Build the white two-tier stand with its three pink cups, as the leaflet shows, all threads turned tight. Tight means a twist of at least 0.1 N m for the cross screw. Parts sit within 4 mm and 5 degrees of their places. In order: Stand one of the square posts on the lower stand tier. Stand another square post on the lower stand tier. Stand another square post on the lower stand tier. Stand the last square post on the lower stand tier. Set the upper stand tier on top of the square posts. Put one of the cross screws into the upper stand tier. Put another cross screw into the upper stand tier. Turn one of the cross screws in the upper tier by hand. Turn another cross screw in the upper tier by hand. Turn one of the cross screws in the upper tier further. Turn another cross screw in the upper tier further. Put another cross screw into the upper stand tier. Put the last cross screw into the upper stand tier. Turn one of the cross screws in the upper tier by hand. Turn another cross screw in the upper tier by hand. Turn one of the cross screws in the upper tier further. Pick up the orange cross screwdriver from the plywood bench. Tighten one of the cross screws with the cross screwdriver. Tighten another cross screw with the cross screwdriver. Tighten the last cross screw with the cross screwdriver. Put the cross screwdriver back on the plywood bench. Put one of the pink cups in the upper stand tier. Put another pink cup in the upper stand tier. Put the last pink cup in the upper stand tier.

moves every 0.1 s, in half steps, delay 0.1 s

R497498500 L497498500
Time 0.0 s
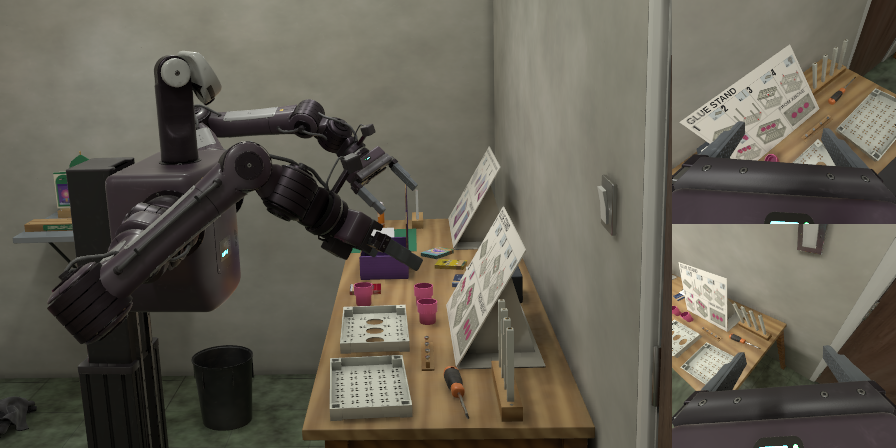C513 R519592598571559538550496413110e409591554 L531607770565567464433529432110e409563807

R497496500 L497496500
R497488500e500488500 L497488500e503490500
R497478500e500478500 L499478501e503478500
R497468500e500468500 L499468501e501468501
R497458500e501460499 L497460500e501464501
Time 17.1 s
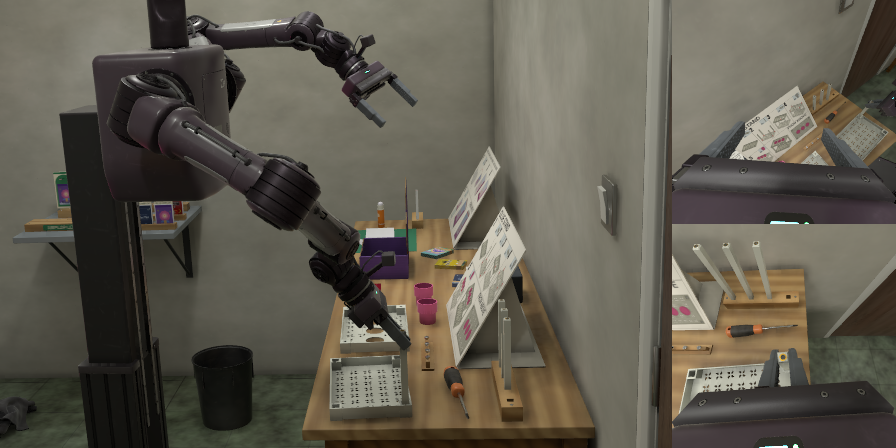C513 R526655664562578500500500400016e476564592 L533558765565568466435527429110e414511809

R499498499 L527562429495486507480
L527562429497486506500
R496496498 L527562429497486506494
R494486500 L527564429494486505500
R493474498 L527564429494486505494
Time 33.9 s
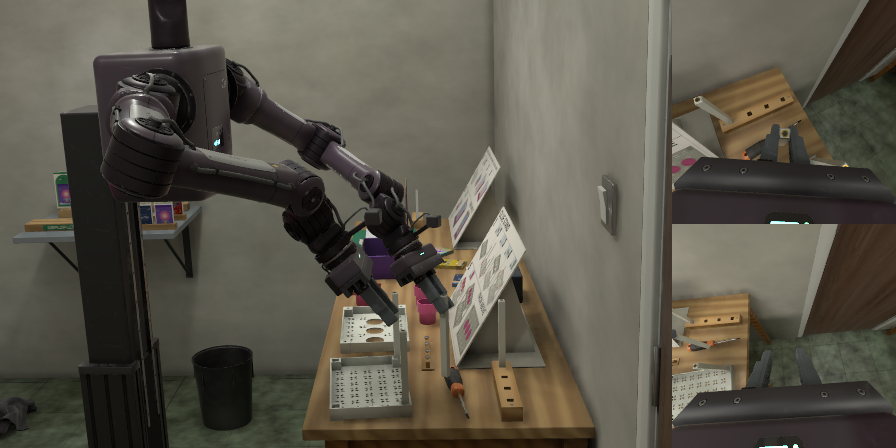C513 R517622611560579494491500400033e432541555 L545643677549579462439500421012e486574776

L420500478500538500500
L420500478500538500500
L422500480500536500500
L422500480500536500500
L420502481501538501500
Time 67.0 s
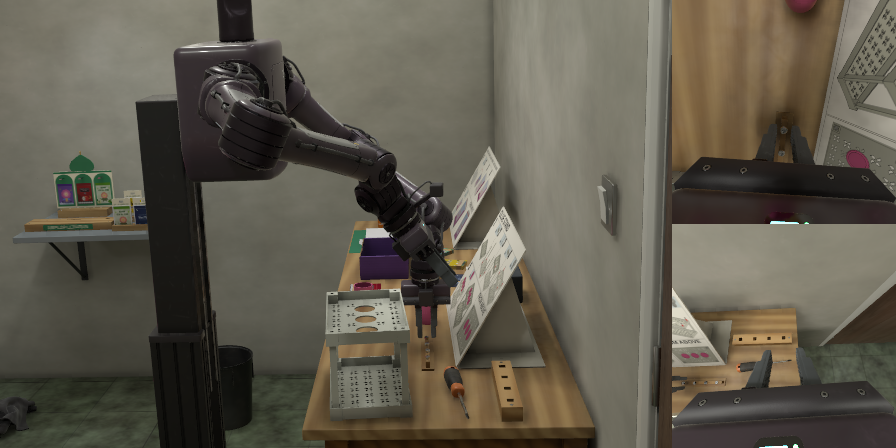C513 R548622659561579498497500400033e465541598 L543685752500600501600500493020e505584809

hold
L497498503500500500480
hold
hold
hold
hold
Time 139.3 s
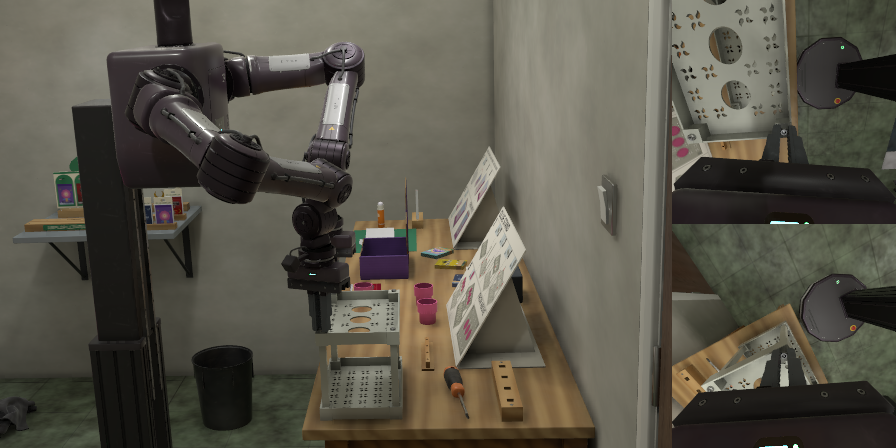C513 R485646665501600500411500545009e456554602 L489646724500600500403500523009e501529780

R500500503500616500500 L500500503500616500500
R499500501500614500500e501502501 L499500501500616500500
R497500503501608499500 L497500503500608500500
R497500503501576499500 L499500501499576501500
R499500501500540500500 L499500501499540501500
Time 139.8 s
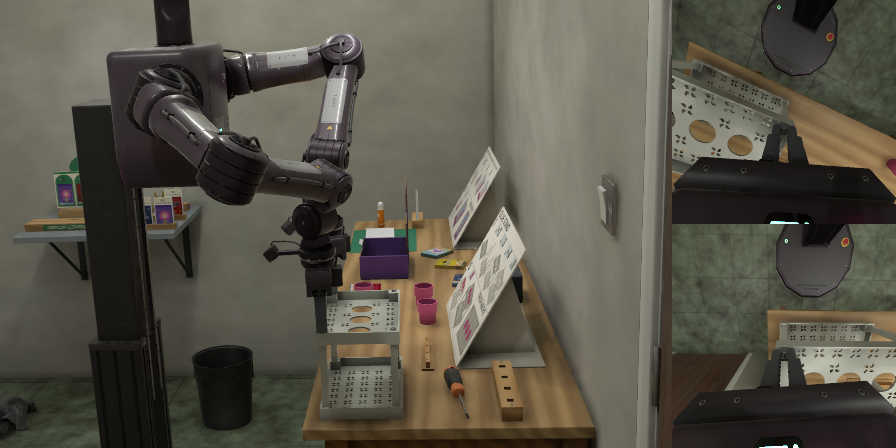C513 R485646665501600500505500600009e455555602 L489646724500600500480500598009e501525776

R498500504500524500500 L499500501499524499500
R498500504500520500500 L500500503499520499500
R499500501500520500500 L499500501500520500500
R499500501500520500500 L499500501500520500500e498488486
R499500501500520500500 L499500501500520500500e495480474
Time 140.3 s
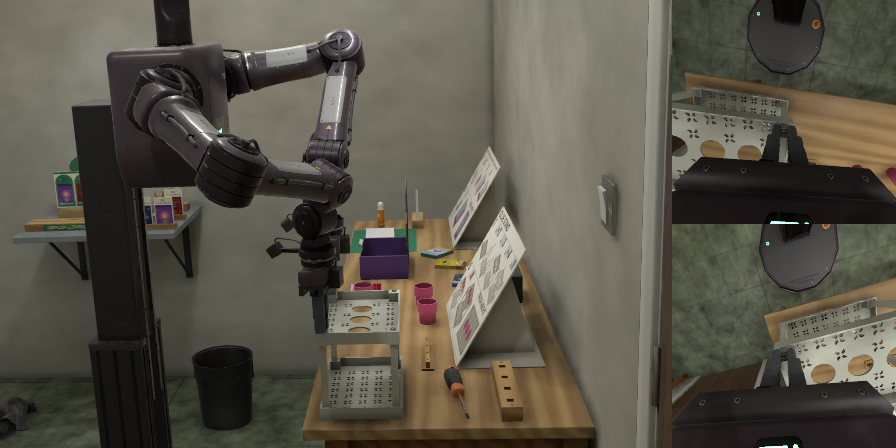C513 R485646665501600500528500596009e455556602 L489646724499600500504500600010e501522774

R497500503500520500500 L497500503500520500500e494474473
R497500503500520500500 L497500500499520499500e488462454
R500500506501518499500e487528504 L497500500499520499500e483454440
R498500504501518499512e466562507 L497500500500520500511e479458438
R499500501500512500500e470554509 L497500500500512500500e485476460
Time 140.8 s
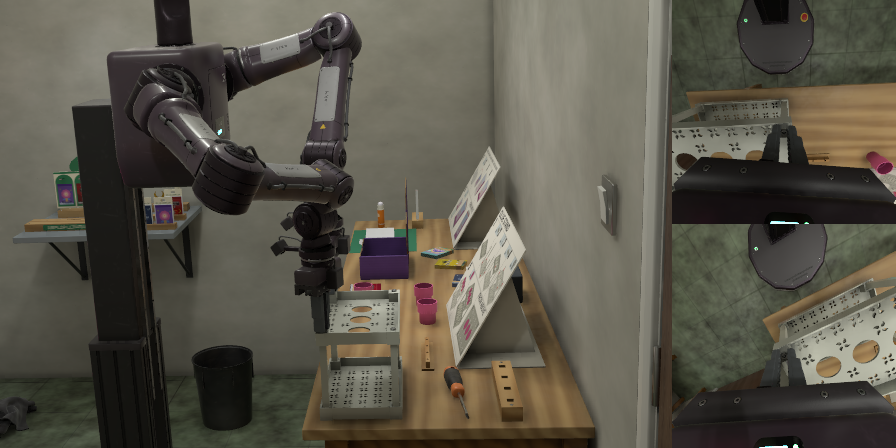C513 R485646665500600500544500590009e453559602 L489646724500600500521500598010e498513764

R499500501500506500500 L499500501
hold
hold
R497500503500498500500
R496498501500494500500 L496498501500496500500
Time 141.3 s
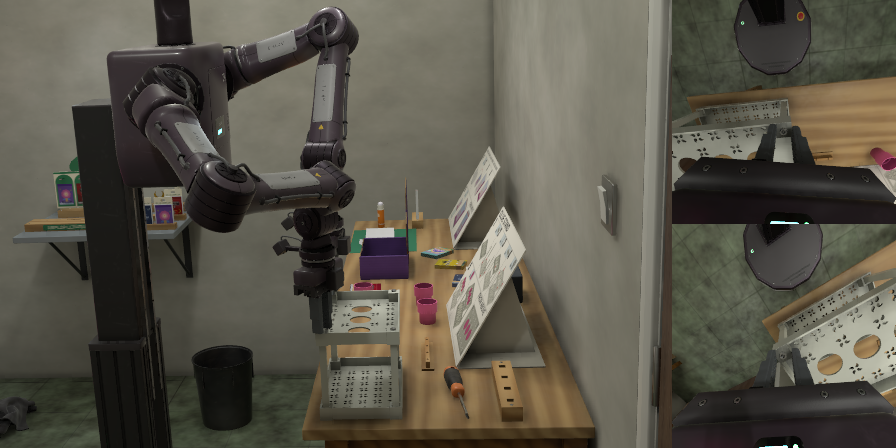C513 R486646665500600500550500587021e450565603 L489646724500600500526500597021e496510759

R497496503500454500500e519474497 L496496501500456500500
R497496503500408500500e539438492 L499496501500410500500
R500496503499388499500e541430495 L499498501500388500500e526560579
R500498503499384499500e530450500 L497500503500382500500e531604610
R500498503499382501500 L501500507500382500500e516602594
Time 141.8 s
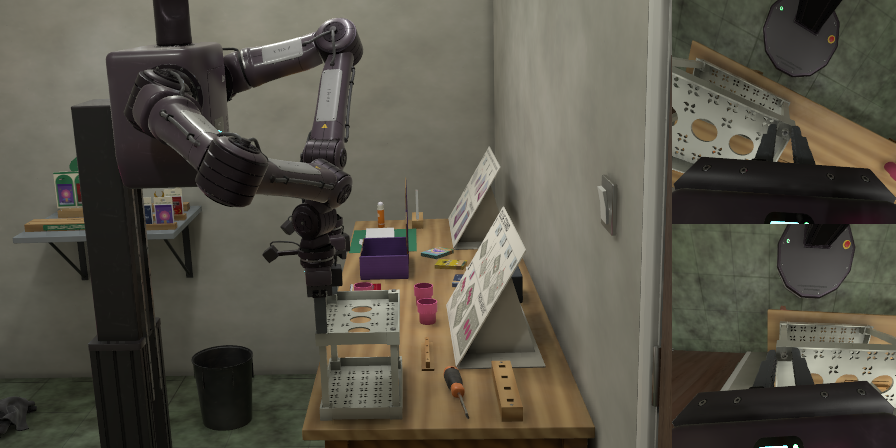C513 R485646665501600500483500599021e455555602 L489645723500600500460500592021e499516768

R497498503499382501500 L501500507500384500500
R494498500500382500500 L497500500500382500500
R496498498500382500500 L494500497500382500500
R499498499500382500500e511484503 L497498500501382499500
R499500501500382500500 L499498501501382499500
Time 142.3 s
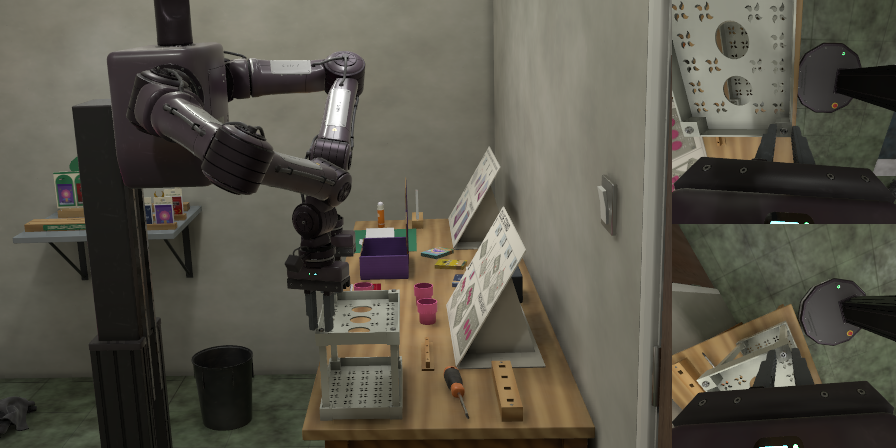C513 R485645665500600500404500528021e458551602 L489646724499600500400499503021e501535785

R500500503500382500500 L500500503500382500500
R498498504500384500500 L498500504500384500500
R500496503499384499500e511484503 L497500503500384500500e495522510
R496498501499382499500 L497500500500382500500e497516506
R497500500500382500500 L497498500500382500500
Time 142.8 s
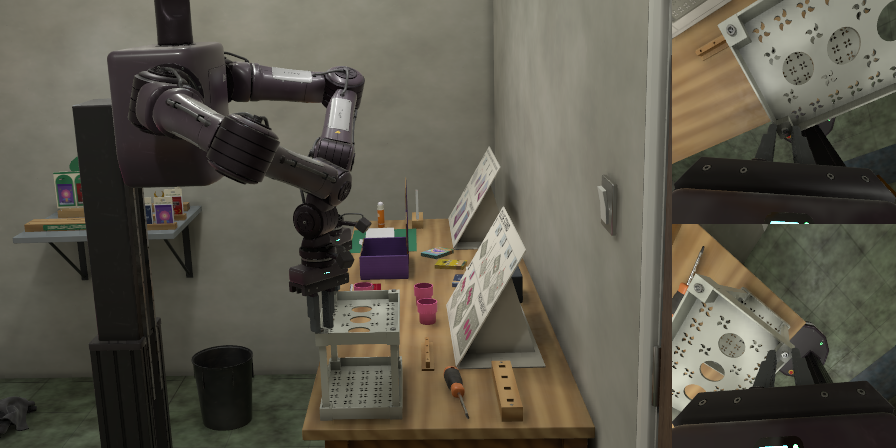C513 R486645665500600500433500426021e460547603 L489646724500600500453500412021e499543789

R499500501500382500500 L497498500500382500500
R499498501500382500500 L499500501500382500500e492526510
R497498503500382500500 L498500504500382500500
R497498503500382500500 L498500504500384500500e499504501
R497498503500382500500 L497500503500384500500
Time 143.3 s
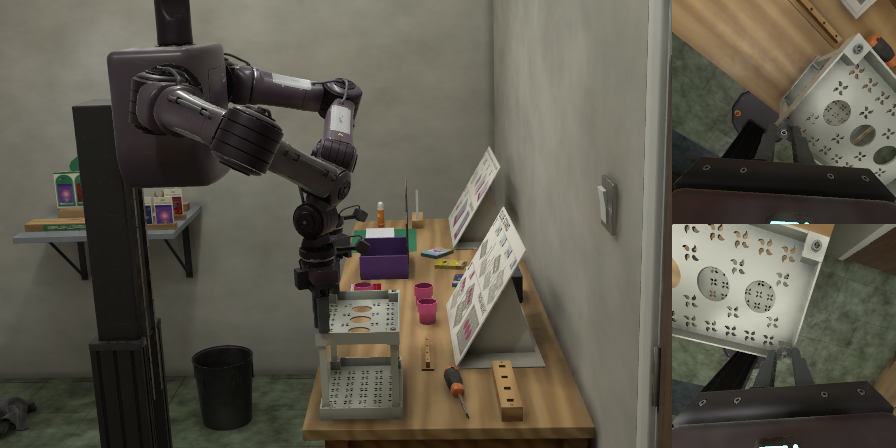C513 R485646665500600500538500407021e462544603 L489646724500600500560500420021e497550792

R499498501500382500500 L497498500501382501500e502496496
R497500500499382499500 L497498500501380501500e502498496
R500498500499382499500 L499498499500382500500e503492494
R499498501500382500500 L497500503500382500500
R499498501500384500500 L497498503500384500500e497508503
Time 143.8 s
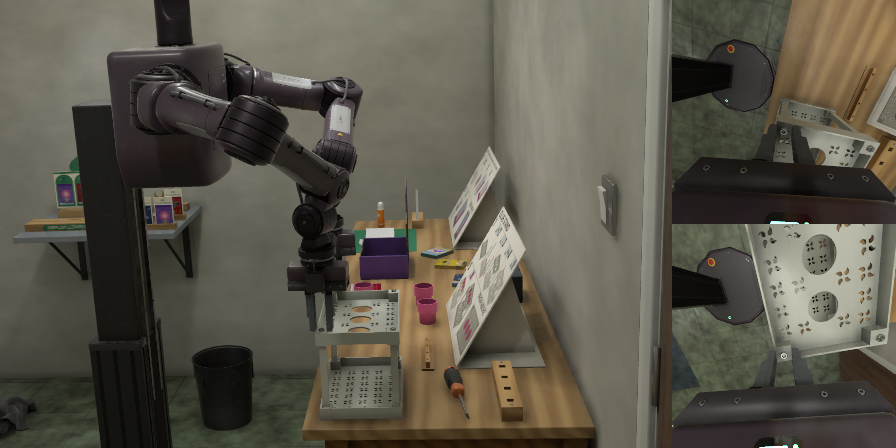C513 R485645665501600500600499494021e464540604 L489646724500600500598500519021e498549792

R497498503500388500500 L497500503500388500500e499506501
R497498503500428500500 L499498501500428500500
R499500501500474500500 L499500501500472500500
hold
hold
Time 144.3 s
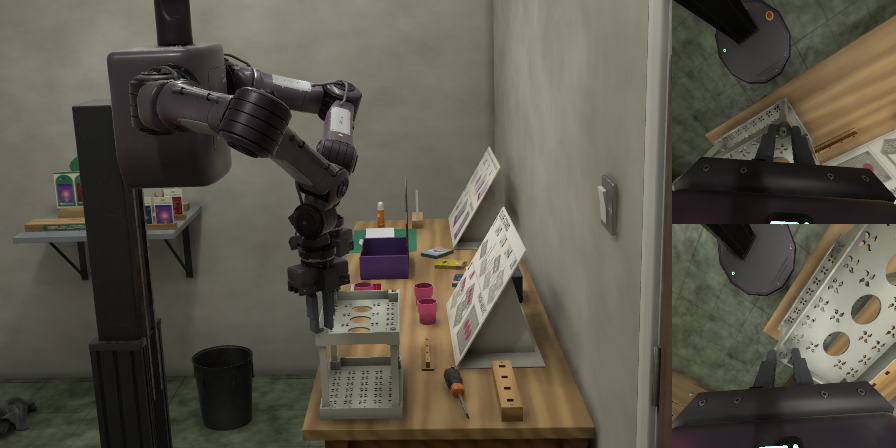C513 R485646665501600500582499557021e465537605 L489646724500600500566500575021e497551793

R497498500499466501500 L497498503500466500500
R496498501499436501479 L496498501500438500479
R497498503500452500500 L496500501500454500500
hold
L499500501500498500500
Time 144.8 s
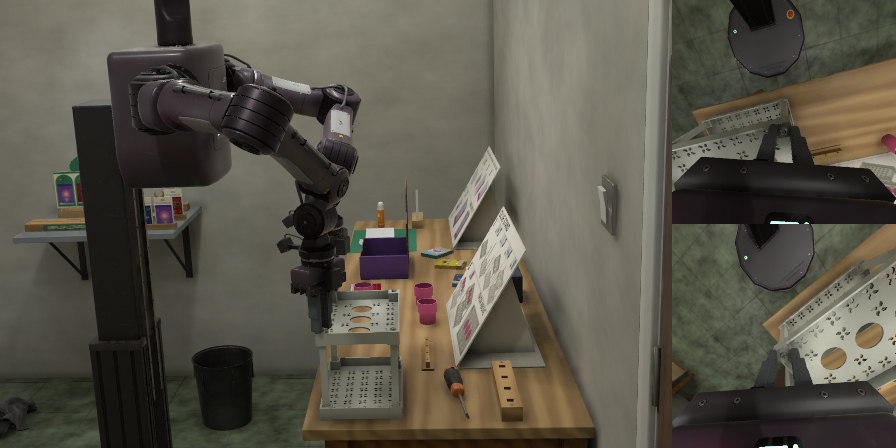C513 R485645665500600500561500579012e466536606 L489646724500600500540500592011e496554793

hold
hold
R499498501500508500500 L497500503500508500500
R499498501500548500500 L497500503500548500500e509474492
R499498501500592500500 L499500501500592500500e516452482
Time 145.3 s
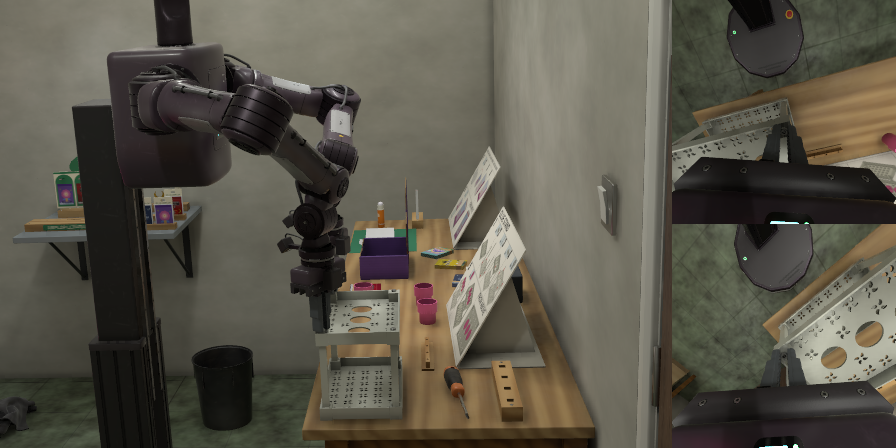C513 R485645665500600500566500575009e466536606 L489646724500600500546500589009e496554793

R499498501499612499500 L499500501500612500500
R499500501499614499500e496514498 L499500501500616500500e510466488
R499500501500616500500 L499500501500616500500
R499498501500616500500 L499500501500614500500
R497498500500614500500 L499498501499614501500
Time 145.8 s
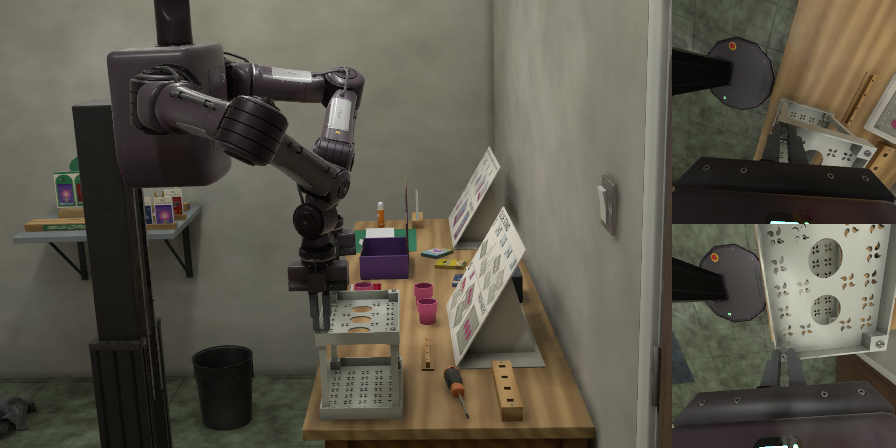C513 R485646665500600500599500490009e464540604 L489646724500600501599500514009e499543789

R499500501500614500500e496512498 L497498503499616499500
R497500503500616500500 L496498501499616499500
R497498503499616499500 L497498500500616500500
R497498503499616499500 L499498501500616500500
R497500503500616500500e497510500 L499498501500614500500e500466479
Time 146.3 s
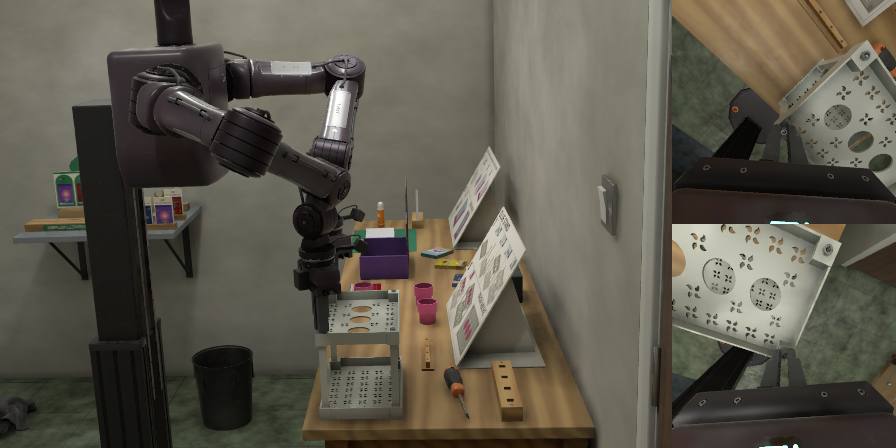C513 R485646665500600500526500403009e461544603 L489646724500600501548501412009e501536785

R499500501500614500500 L497498503499614501500
R499500501500614500500 L497498503499616501500
R497500503500616500500 L499498501499616499500e500490497
R497500503500616500500 L499498501499614499500e500504503
R497500503500616500500 L497498503500614500500e500504503
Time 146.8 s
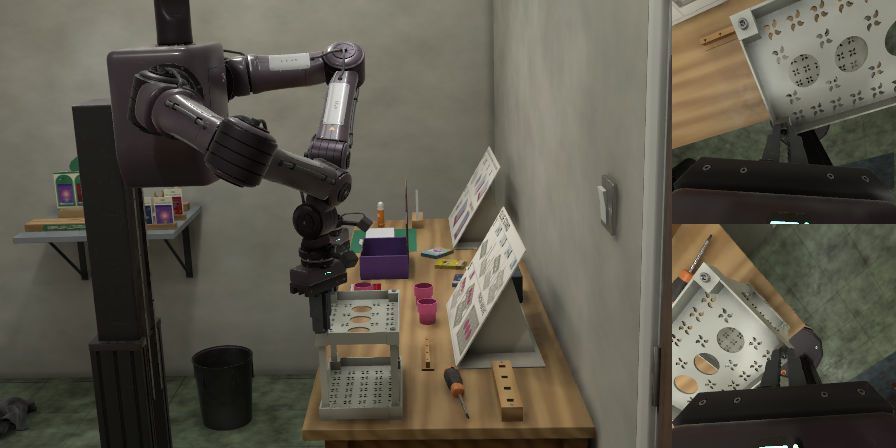C513 R485646665500600500426500433009e459548602 L489646724500600500444500417009e501529780

R497500503500614500500 L499498501500616500500e500502500
R497500503500614500500 L499498501500616500500e500496497
R500500503500616500500 L499498501499616501500e500500503
R500500503500616500500 L499498501499616501500e500498503
R497500503500616500500 L497500503500614500500e500500497
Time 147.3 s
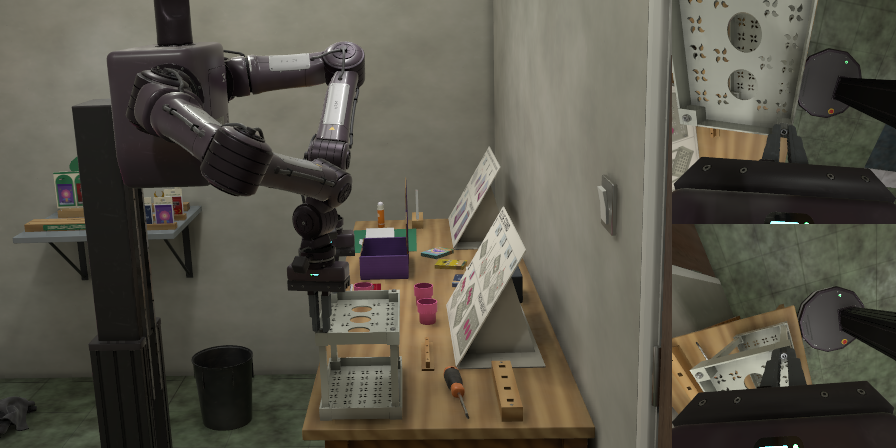C513 R485646665500600500406500535009e457551602 L489646724499600500401499512009e501529780

R497500503500616500500 L497500503499614499500e500500500
R497500503500614500500 L499498501500616500500e500498500
R500500503500614500500 L499498501500616500500
R500500503500608500500e500508503 L499498501500608500500
R499500501500576500500 L499498501500574500500
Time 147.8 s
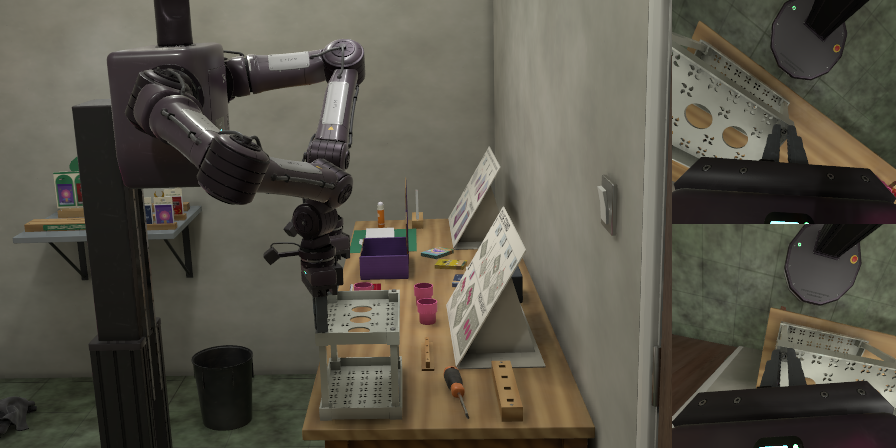C513 R485646665500600500488500599009e456555602 L489646724500600500464500593009e501528779

R499500501500538500500 L499498501500538500500
R499500501500522500500 L497498503500522500500
R497500503500518500500 L497498503499518501500
R497500503499518499500 L499498501499518501500
R499500501499518499500 L499498501500518500500
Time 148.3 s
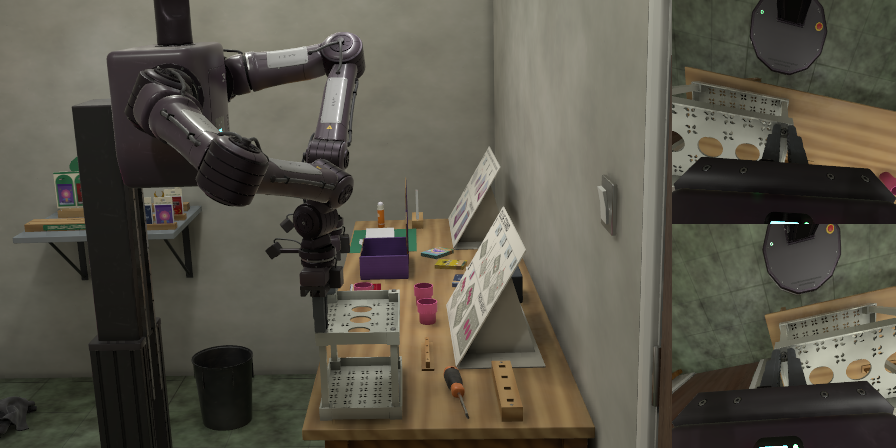C513 R485646665500600500520500598009e455555602 L489646724499600500496500600009e501524776

R499500501500516500500 L499498501499518499500e498486486
R499500501500518500500 L499498501499518499500e495478477
R499500501500518500500 L497498500500518500500e494472470
R499500501500518500500 L497498500500518500500e490464460
R498500504501516499500 L497500500500516500500e485454448
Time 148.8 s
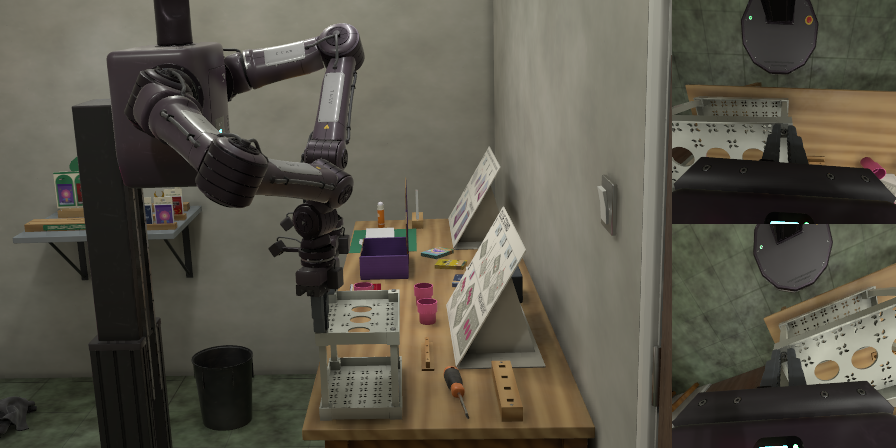C513 R485646665500600500538500592009e455556602 L489646724500600500515500599009e500519771

R500500508501516499500e478546506 L499498501500516500500e479456441
R500500503500514500512e463572510 L499498501500516500512e480464451
R497500500500508500500
L499498501
hold
